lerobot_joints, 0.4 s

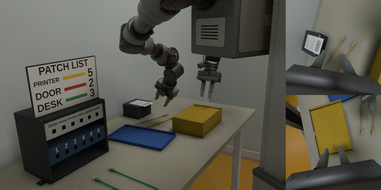R joints 83 28 -119 86 -46 15 31, 502 -174 140, -17 33 -93, 88 47 0, 30. L joints 69 2 -106 70 -50 -47 88, 617 18 112, 59 1 -81, -72 -46 -52, 49. Torso joints 907. Base. Camera -512 625 501, 88 -39 -27, -42 -91 -4
{"right_j1.pos": 83.2, "right_j2.pos": 28.0, "right_j3.pos": -119.2, "right_j4.pos": 86.0, "right_j5.pos": -45.9, "right_j6.pos": 15.0, "right_j7.pos": 31.2, "right_grip.pos": 27, "left_j1.pos": 68.8, "left_j2.pos": 1.6, "left_j3.pos": -106.2, "left_j4.pos": 70.5, "left_j5.pos": -50.0, "left_j6.pos": -47.5, "left_j7.pos": 87.5, "left_grip.pos": 45, "t1.pos": 907.1, "forward.pos": 0.0, "left.pos": 0.0, "turn_left.pos": 0.0}

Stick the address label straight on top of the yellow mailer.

{"right_j1.pos": 83.3, "right_j2.pos": 28.0, "right_j3.pos": -119.1, "right_j4.pos": 85.7, "right_j5.pos": -46.0, "right_j6.pos": 15.4, "right_j7.pos": 31.2, "right_grip.pos": 27, "left_j1.pos": 66.7, "left_j2.pos": -11.0, "left_j3.pos": -111.6, "left_j4.pos": 49.4, "left_j5.pos": -56.3, "left_j6.pos": -57.4, "left_j7.pos": 86.6, "left_grip.pos": 45, "t1.pos": 906.6, "forward.pos": -0.1, "left.pos": 0.0, "turn_left.pos": 0.0}
